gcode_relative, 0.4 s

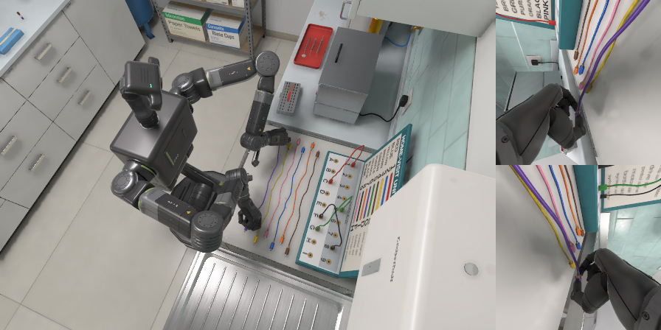R 410 -167 37, -10 -70 -71, 99 -17 3, 2, tips 17 35 107, 19 57 108, 6 45 62, -10 43 56, -22 42 50. L 403 290 37, -12 70 -71, -98 -20 -3, 2, tips 17 -34 107, 18 -57 108, 6 -46 62, -10 -43 56, -22 -42 51. Base. Camera 589 -396 1222, -21 38 -90, 93 36 -7

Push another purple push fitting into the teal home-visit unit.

T1 G91 G1 X26.3 Y1.7 Z38.6 A15.8 B-4.9 C-3.0 S0.0
T1 M100 (thumb) -0.4 -6.0 4.5
T1 M100 (index) -1.1 6.0 4.6
T1 M100 (ring) 0.2 0.3 -0.6
T1 M100 (little) -0.4 -0.6 0.9
T2 G91 G1 X27.4 Y-12.4 Z39.0 A-15.6 B-5.0 C2.5 S0.0
T2 M100 (thumb) -1.0 6.0 4.5
T2 M100 (index) -1.8 -6.0 4.5
